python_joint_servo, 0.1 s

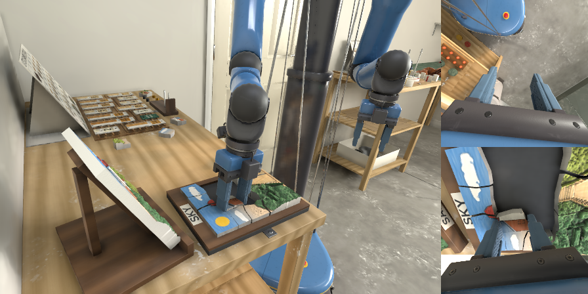R joints -21 28 67 -4 -91 -40, 590 -40 39, 9 -5 -99, -86 49 -10, 45. L joints 8 -34 143 0 -109 -9, 219 236 91, 0 0 -100, 0 100 0, 60. Torso joints 766. Base. Camera 1062 122 416, -83 -35 -44, -41 91 5
right.servo_j([-0.363, 0.493, 1.172, -0.077, -1.596, -0.692])
right.gripper.move(0.045)
left.servo_j([0.147, -0.595, 2.488, 0.002, -1.894, -0.151])
left.gripper.move(0.060)
torso.move(0.766)
base.move(0.000, 0.000, 0.000)

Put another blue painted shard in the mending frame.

right.servo_j([-0.363, 0.493, 1.170, -0.077, -1.595, -0.692])
right.gripper.move(0.060)
